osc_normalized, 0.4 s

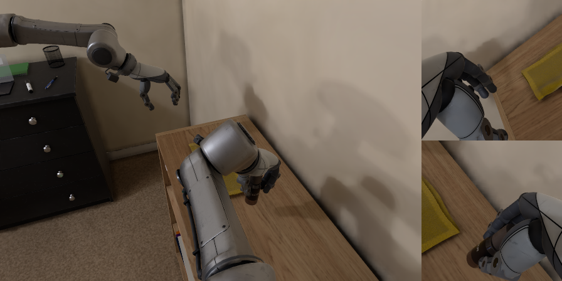R 696 121 106, 0 0 -100, 92 39 0, 25, tips 15 31 134, 25 72 135, 7 72 136, -11 66 131. L 559 496 152, 14 0 -99, -99 4 -14, 59, tips 13 -13 134, 24 -88 135, 7 -88 135, -11 -89 132. Camera 453 -273 627, 25 73 -64, 94 -33 -1

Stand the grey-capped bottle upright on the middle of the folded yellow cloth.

[-0.048, 0.549, 0.019, -0.006, -0.002, 0.139, 0.82, 0.001, 0.023, -0.006, -0.002, -0.017, -0.007, 0.000, -0.014, -0.003, 0.000, 0.000, 0.000, -0.003, -0.001, 0.002, 0.000, 0.000, 0.000, -0.13, 0.000, 0.000, 0.000, 0.000, 0.000, 0.000, 0.000, 0.000, 0.000, 0.000, 0.000, 0.000]
